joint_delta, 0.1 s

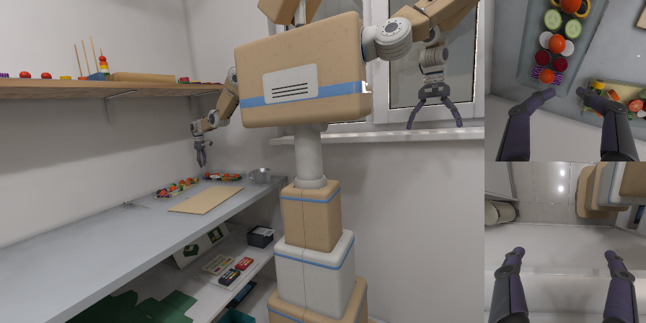R joints -31 128 14 139 -51 5 66, 248 -381 262, 0 0 -100, 0 100 0, 126, tips 0 -74 146, 0 74 147. L joints 21 45 62 40 3 -89 -50, 189 760 103, 0 0 -100, -91 -41 0, 32, tips 0 25 145, 0 -23 146. Torso joints 691. Base. Camera -919 -366 381, 79 59 -18, 57 -81 -12

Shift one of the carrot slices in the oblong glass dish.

R499501501499500500500500 L418472587601561444535495t500497501i500502501 B500500500
